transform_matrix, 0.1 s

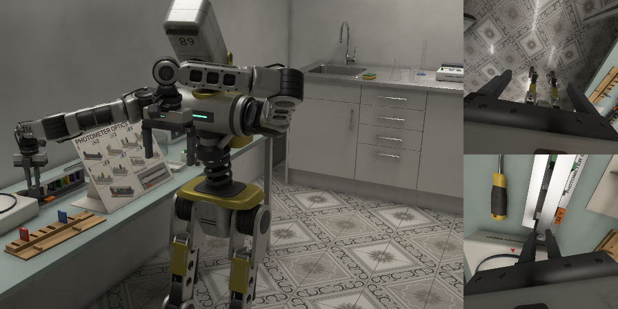R 150 -693 892, 0 0 -100, -47 89 0, 19. L 448 126 1216, 0 0 -100, 0 -100 0, 110. Base. Camera 1479 832 1639, -84 -44 -32, -46 89 0
right matrix: -0.885 -0.465 0.002 0.150 -0.465 0.885 -0.005 -0.693 0.001 -0.005 -1.000 0.892; gripper: 0.019
left matrix: 1.000 0.001 0.001 0.448 0.001 -1.000 0.000 0.126 0.001 0.000 -1.000 1.216; gripper: 0.110
base: 0.000 0.000 0.000

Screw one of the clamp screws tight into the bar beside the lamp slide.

right matrix: -0.983 -0.182 0.000 0.150 -0.182 0.983 -0.005 -0.693 0.001 -0.005 -1.000 0.892; gripper: 0.000
left matrix: 1.000 0.001 0.001 0.449 0.001 -1.000 0.000 0.126 0.001 0.000 -1.000 1.216
